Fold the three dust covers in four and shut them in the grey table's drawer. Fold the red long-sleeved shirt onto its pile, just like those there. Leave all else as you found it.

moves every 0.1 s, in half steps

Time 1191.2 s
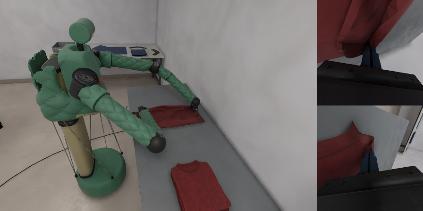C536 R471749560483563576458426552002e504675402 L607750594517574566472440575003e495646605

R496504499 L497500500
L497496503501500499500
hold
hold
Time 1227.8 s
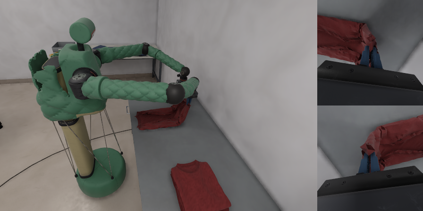C536 R575701536495600499403495478005e523609429 L563701586495600499598505522007e468622664

R440464484502500491500 L440464484502500491500e481486521
R437466484502500491500 L437466484502500491500e481482521
R435468482502500491500e490488469 L437470484502500491500e483486519
R437474484502500491500e490494472 L438472482502500491500e483490517
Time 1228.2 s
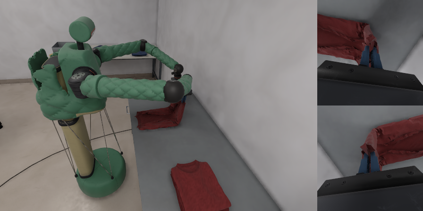C536 R562695533502600500402502478005e520600420 L551695583502600501598498522007e462616671

R447484485501500493500 L445484486501500493500e485500514
R465478491501500496500 L464482489501500496500
R478492494 L480492495
R491496498501500499500 L491496498500500500500
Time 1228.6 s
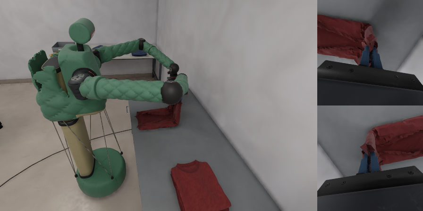C536 R555693531504600501403505478005e518599414 L544693582505600501597495522007e458614674

hold
hold
hold
hold
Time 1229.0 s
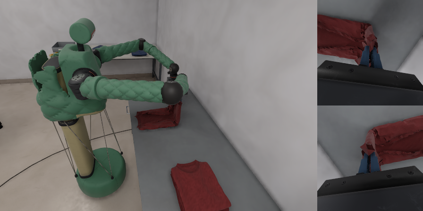C536 R556693531505600501403505478005e517599414 L544693582505600501597495522007e458614674

L496496499
L496496499
R499496499
hold
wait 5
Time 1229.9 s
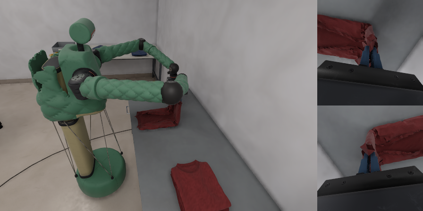C536 R556692531505600502403505478005e517599414 L544693582505600501597495522007e458614674

R494496497 L496496499
R483498495500500494500 L483498495501500496500
R468498490501500490500 L468500493502500491500
R450500484503500484500e493496483 L448500489503500484500
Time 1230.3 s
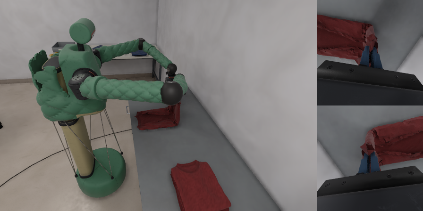C536 R552693530510600502403510478005e517598412 L540693581509600502597491522007e456614675

R437502481506500481500e490496475 L435500485505500480500
R429504480505500480500e492498476 L428504484506500478500
R429508480505500480500e493506478 L430508483506500478500
R434514481505500480500e495510482 L434514484505500480500
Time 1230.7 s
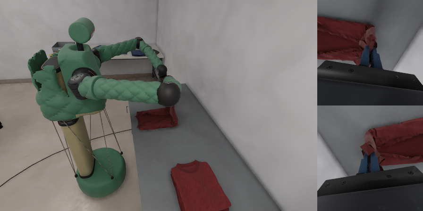C536 R538694526524597505405524479005e514596406 L526694578524597506595475521007e451614680

R434520481505500480500e496516486 L435522482505500480500
R434524481506500478500e498520487 L434526484505500480500
R435526482505500480500e503524494 L435526482505500480500
R434530484504500477500e507532498 L434530484505500480500
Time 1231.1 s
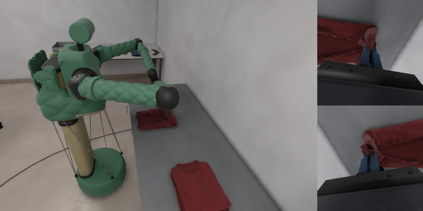C536 R525700522538592509410539480005e513599402 L513700574538592508590461520007e448617683

R437532484503500479500e509538508 L438532482506500478500
R440538484505500480500e510542507 L440538484505500480500
R444542485505500483500 L442542483503500481500
R445546486505500483500 L445546486505500483500
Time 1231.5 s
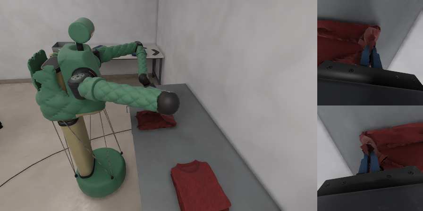C536 R513708519550586512416551481005e514606402 L501708571550586511584449519007e448625683

R447552487505500483500 L447550485505500483500
R450552487503500481500 L451552486505500483500
R454552488502500483500e514562526 L454554488503500484500
R457556488503500484500 L456558490503500484500
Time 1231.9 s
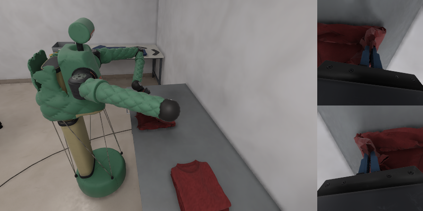C536 R504719517560579513423561482005e517620406 L492720569560579513577439517007e450637681

R463558491505500486500e497604497 L461558492503500484500e508556483
R464564489505500486500e490612493 L465562491503500484500
R468564488503500484500e484612494 L470564489505500486500
R473566492503500484500e480610493 L473566492505500486500
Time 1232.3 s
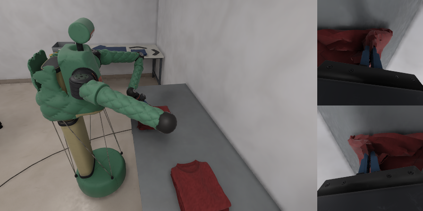C536 R497733515568572515430569484005e516641406 L485733567568572515570430515006e451650677

R476566494503500484500e480598495 L476564494502500486500
R483554495504500487500e477580493 L481554497502500489500
R487538499504500490500e474568487 L487540496502500491500
R493520499e481542485 L491520498503500494500
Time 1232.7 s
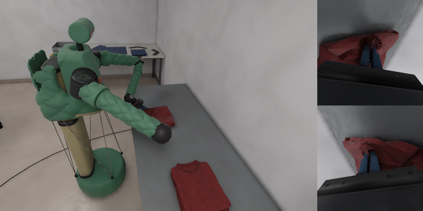C536 R494743514573566517435575486005e511659405 L482744566573566516565425514006e452660673

R496506499500500497500e494514495 L497504500
Re500500497
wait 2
R499496499
R500496500
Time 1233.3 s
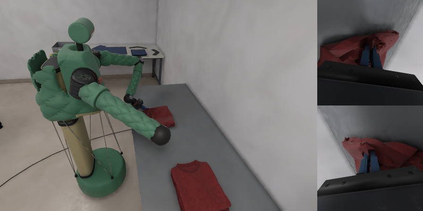C536 R494744514573566516436575485005e510661404 L482744566573566517564425514006e452661673

R501498499 L500500500
hold
hold
hold
hold
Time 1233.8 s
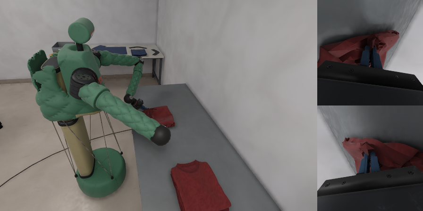C536 R494744514573566516436575485005e510661404 L482744566573566517564425514006e452661673

R493510499 L493510499
R489520498500500500510 L489520498500500500506
R489518498500500500508 L489518498
hold
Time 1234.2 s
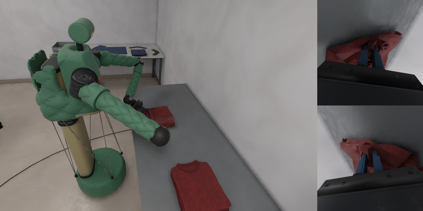C536 R493747514573566516436575485015e509664404 L481747566573566517565425514012e451664672

hold
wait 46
R497498500500500500513 L499498499500500500513
hold
hold
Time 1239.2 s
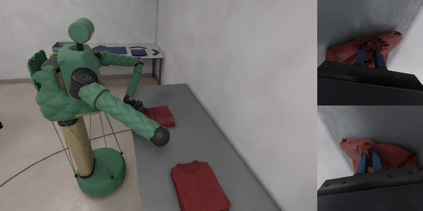C536 R493747514573566516436575485021e509664404 L481747566573566517565425514026e451664672

hold
R497496500 L497496500
R490490496 L489490498499500501500
R481482494499500504504 L480482495499500504505
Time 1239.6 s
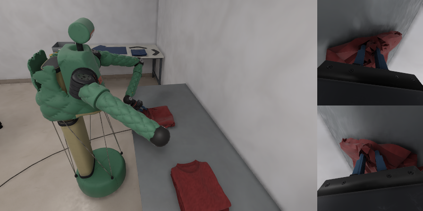C536 R492746514573566516435575485026e509664404 L480747566573566516565425515026e451664672

R473472494498500509500e505482491 L473472494498500509500
R473462494498500514500e505470494 L473464494496500513500
R481458497496500523500 L481458497496500523500
R491456498493500532503 L493456499493500532503e498442520
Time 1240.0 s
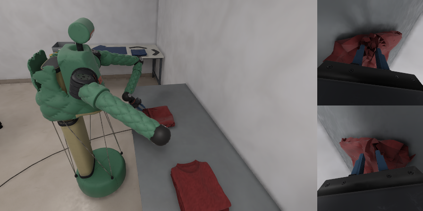C536 R488740512566573515428568484030e510659402 L476741565566574515572432516031e450660675

R500454500492500536500 L500454500492500536500e497432524
R501456501491500535500 L501456499492500533500e497436521
R501462501493500529500 L501462499493500529500
R499472501495500520500 L500472500494500522500
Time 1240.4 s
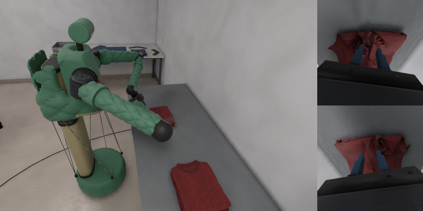C536 R488732513547587511415549481033e511647398 L476732565548587511585451519034e450648679

R500482500498500511500 L500482500
L497492500499500504500
R499498499
R497498500500500500500
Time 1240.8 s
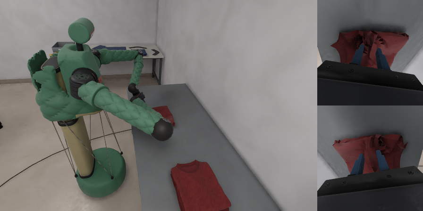C536 R488730513543590510412544480033e511645397 L476730565543590509588456520034e449645680

hold
R500498500 L500498500
R503498500 L503498500 B498500500
R504498501 L504498501 B497500500
R504498501 L504498501 B496500500
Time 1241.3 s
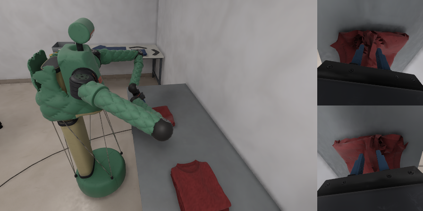C536 R488730513543590510412544480033e510644397 L477730565543590509588456520034e448645680

R509498502 L507496501 B495500500
R513498504 L511498502 B493500500
R513496504 L514498502 B492500500
R513496504 L516498503 B491500500
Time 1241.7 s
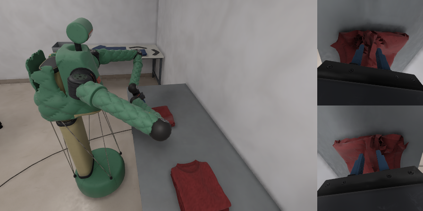C536 R488730513543590510412544480033e508644396 L476730565543590509588456520034e446644679

R516498503 L517496505 B490500500
R520498505 L520498505 B489500500
R523498504 L522498506 B487500500
R524498506e503488503 L523498504e504488498 B487500500
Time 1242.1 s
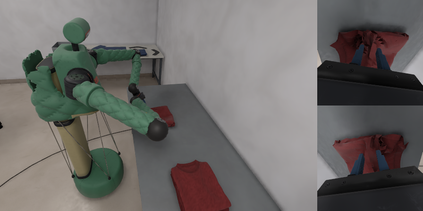C536 R489730513543590510412544480033e503643394 L477730565543590509588456520034e441643679

R523498507e504488504 L524498506e504486498 B486500500
R526498507e503490505 L527498506 B485500500
R527498506e502492504 L529498507 B484500500
R529496507 L529496507 B484500500
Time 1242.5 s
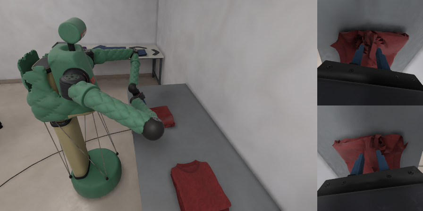C536 R488730513543590510412544480033e498640394 L476730565543590509588456520034e436641677

R532498507 L530496508 B483500500
R532498507 L529498507 B483500500
R532498507 L533498508 B482500500
R533496508 L534498507 B482500500
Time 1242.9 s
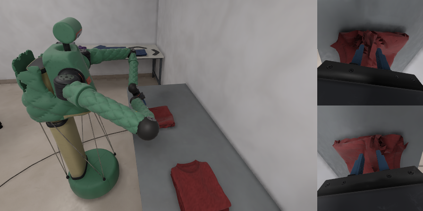C536 R488730513543590510412544480033e491639392 L476731565543590509588456520034e429640676

R532496507 L532496507 B482500500
R533498508 L533498508 B482500500
R533498508e506490511 L533496508e508490494 B482500500
R533498508 L534498507e511488494 B482500500
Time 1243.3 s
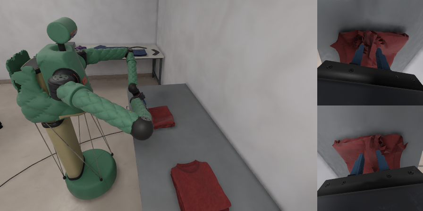C536 R488730513542590510412544480033e485638391 L477730565543590509588456520034e423638674

R533496508 L532496507 B482500500
R532496507 L533498508 B482500500
R532496507 L532496507 B483500500
R530498505 L530498505 B483500500
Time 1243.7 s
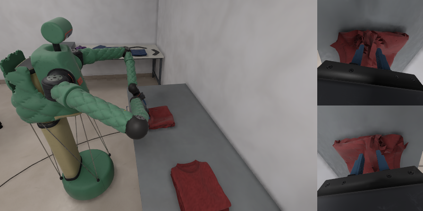C536 R488730513543590510412544480033e478636390 L477730565543590509588456520034e417637672

R530498508 L529498507 B483500501
R529498507 L527498508 B484500501
R527496508 L527496508 B485500500
R526496507e506496514 L527496506 B485500499
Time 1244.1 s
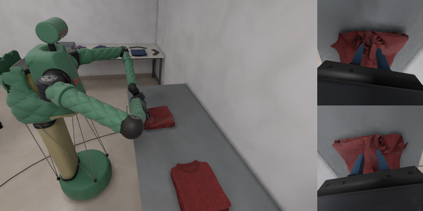C536 R488730513543590510412544480033e472636390 L476730565543590509588456520034e411636670

R524498506e506496514 L526498504 B486500500
R523498504e506494511 L523498504 B487500500
R520496505e505498510 L520496505 B488500500
R517496505 L520496505 B489500500
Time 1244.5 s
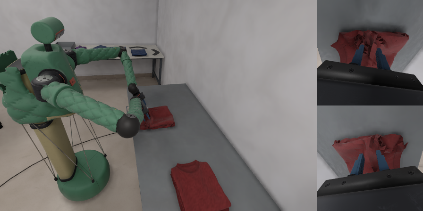C536 R488730513543590510412544480033e468634390 L476731565543590509588456520034e407635668

R517498505 L517496505 B490500500
R516498503 L513498504 B491500500
R513496504 L511498502 B492500500
R510496501 L511498502 B494500500
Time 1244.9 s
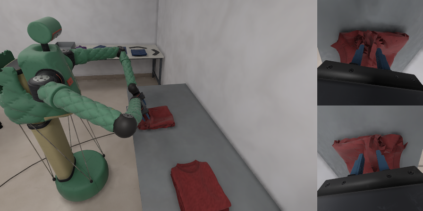C536 R488730513543590510412544480033e465634390 L476730565543590509588456520034e403635667

R509496502 L509496502e509496492 B495500500
R507498501 L504498501 B496500500
L503496500
B499500500
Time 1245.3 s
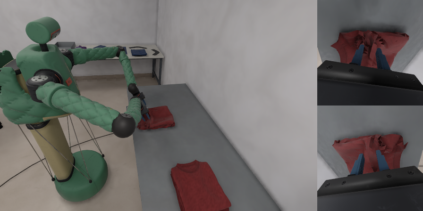C536 R488730513543590510412544480033e463634390 L476731565543590509588456520034e403634666

L500496500
hold
hold
R507500504501500499497 L507500501501500499497
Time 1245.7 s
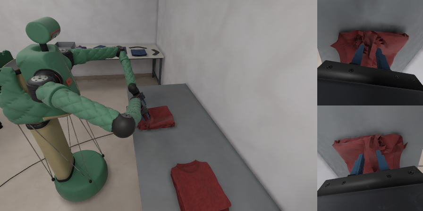C536 R488730513543590510412544480033e463634390 L476730565543590509588456520034e402634666

R519504506500500497492 L520502502
R532508512500500497500 L536508502501500496493
R542510516501500496487 L546510503500500494489
R546512517503500494500 L547512504500500494500
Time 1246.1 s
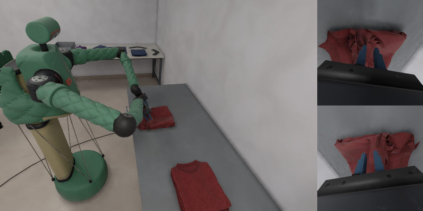C536 R496732515545589510413546481019e464635393 L485733566545589510586454520020e404636664

R546512517501500493494e510512531 L548512506501500496494e524512476
R543512517e513508533 L547512504503500494500e524506476
R546510517500500494496e512510532 L548510503501500493495
R546512517503500494500e510516533 L547510504501500493500
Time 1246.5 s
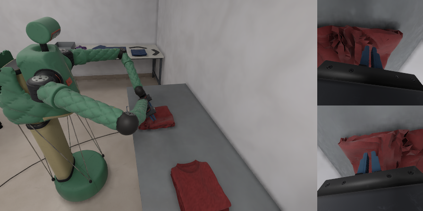C536 R506735519548587510415549481009e466637397 L495736567548587511585450519007e408637661

R543512517503500494500 L548510503
R538516515503500494500 L541516502501500496500
R528522511501500496500 L530522503501500496500
R509532505 L508532500
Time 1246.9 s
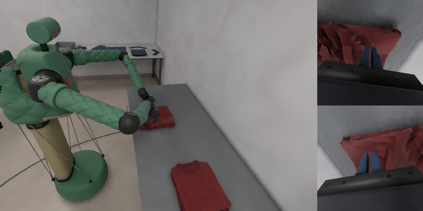C536 R513740522551586511417552481009e467640401 L503740567551585511583448519007e411640657

R490538499500500497503 L491538498501500499503
R474536493500500500503 L474536493500500500503
R465524491500500500497 L464524492500500500503
R456512490e497512500 L456512490500500500503e497514500
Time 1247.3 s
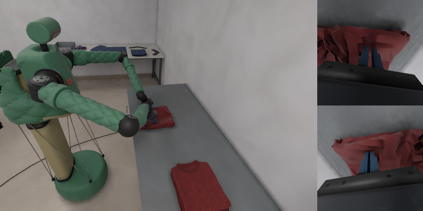C536 R508747521551585511417552481004e466645401 L498747566551585512583448519010e410644657

R448504489 L448504489501500499497e496510502
R446500489 L447500487e495510503
R446502489 L446502489500500500500e493512505
R448500489 L448502489
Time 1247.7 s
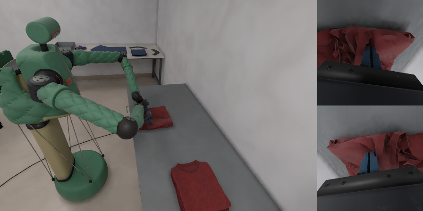C536 R497747518551585511417552481004e465646399 L487747564551585511583447519004e408646659

R451500489 L450500490
R456500490 L457500491
R467500492 L467500492
R481500497 L481500494
